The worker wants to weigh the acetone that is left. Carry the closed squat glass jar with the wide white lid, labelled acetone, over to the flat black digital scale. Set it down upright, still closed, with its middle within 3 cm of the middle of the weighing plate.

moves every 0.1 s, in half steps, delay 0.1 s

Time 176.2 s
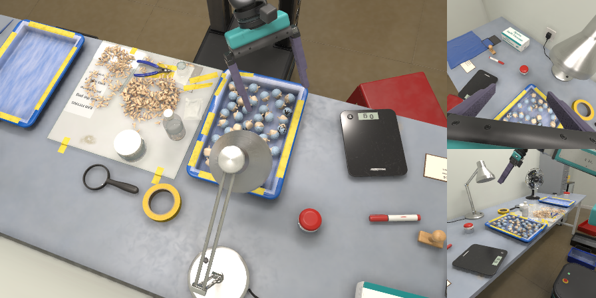C567 R518693356527580447407508465128e498645417

hold
R494502500
R486506502500502500500
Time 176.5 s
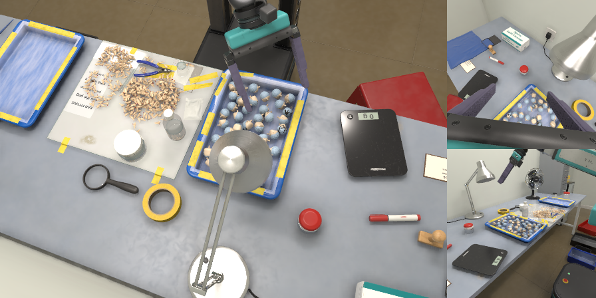C567 R518693356527580447407508465128e498645417

R469512504501506502500
R450520506503508501500
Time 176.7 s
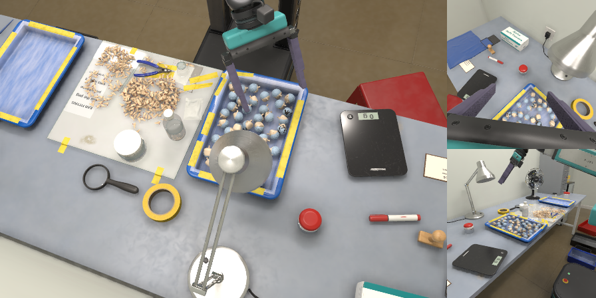C567 R516694356526580447406508466128e497645417

R430530508503512503500
R409538510505514502500
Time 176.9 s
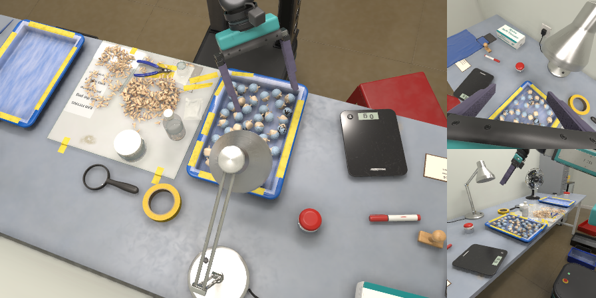C567 R511696357524581447405508469128e495647418

R398542511506518504500
R391544509509518505500
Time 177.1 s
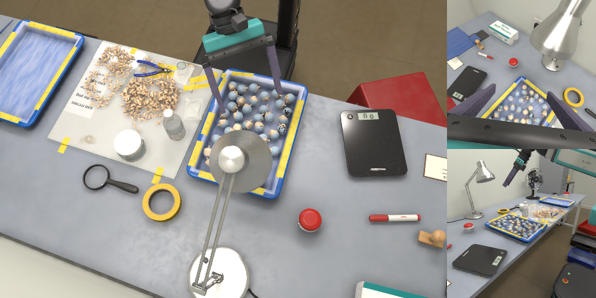C567 R501701358520582447404508475128e489649419

R391544509509518505500
R390544507509518505500
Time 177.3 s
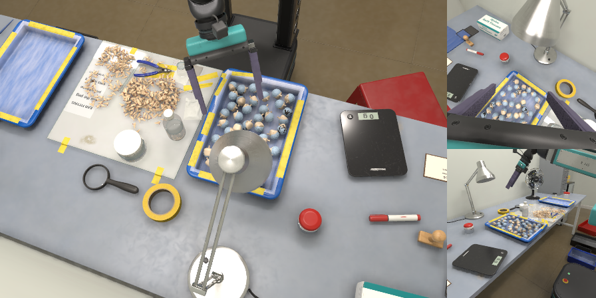C567 R489705359516584448402507481128e483652420

R390544507509520505500
R390544507511520506500
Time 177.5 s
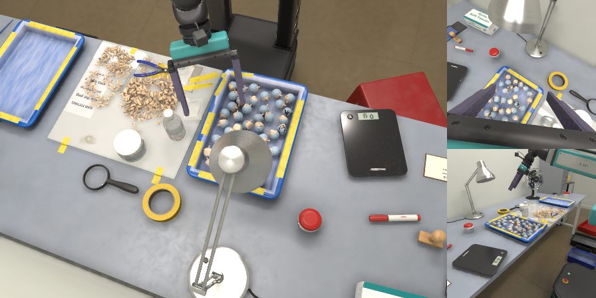C567 R478710360511586450401506488128e476655419

R389544506511518506500
R389544506510518504500
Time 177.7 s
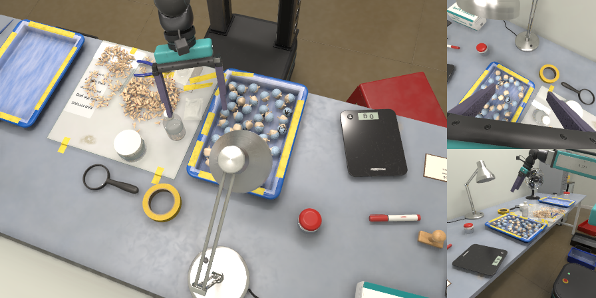C567 R467714361507588453400505495128e469658418

R389544506510518504500
R391544505510518504500
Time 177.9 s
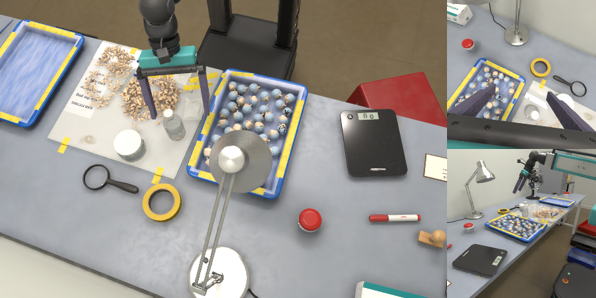C567 R455719362503589455400504501128e462660417

R392544507510518504500
R392544511510518502500
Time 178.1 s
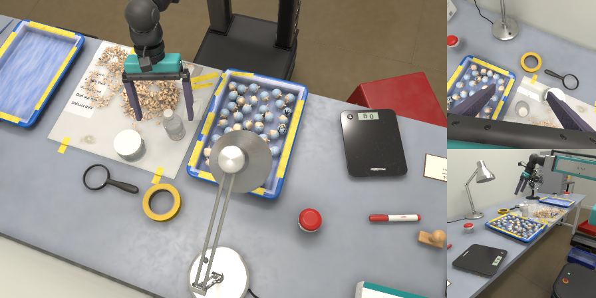C567 R444724362499591459400503507128e455663415

R393546515510518502500
R398548520509516501500
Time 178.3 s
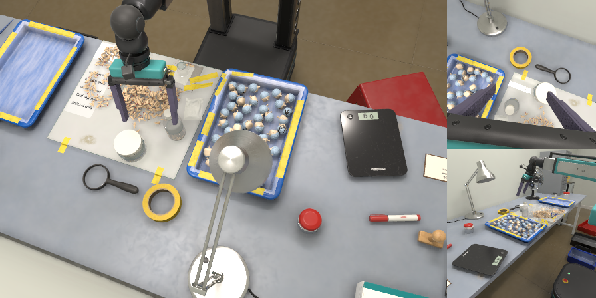C567 R433728364496593462401502514128e447666413

R409550526507516501500
R422548531505514502500
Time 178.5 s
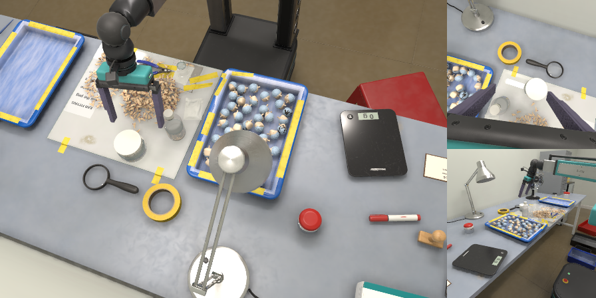C567 R422734366495594465402502519128e439669412

R444546528503510503500
R466544521503506501500
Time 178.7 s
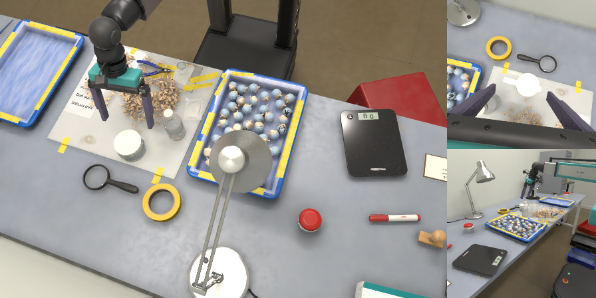C567 R415739369493594467403501524128e433673414

R481538512
R491526504500502500500
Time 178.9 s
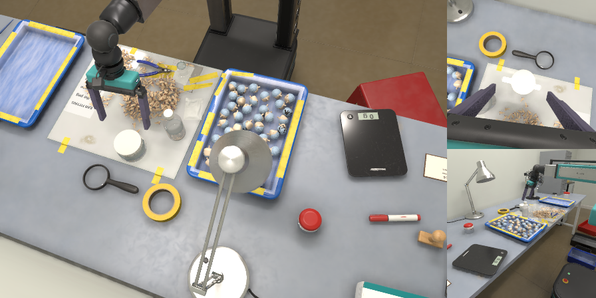C567 R411744371492594468403500526128e430679415

R498514501
hold
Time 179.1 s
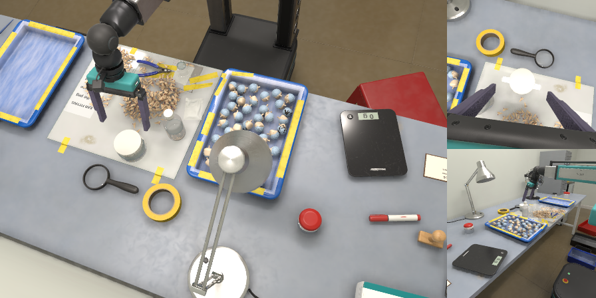C567 R411746371492594468403501526128e429680415

hold
hold
R499500498
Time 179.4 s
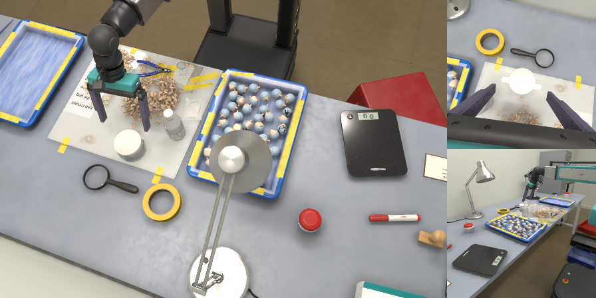C567 R411746371492594468404500526128e429680415

hold
R499500498
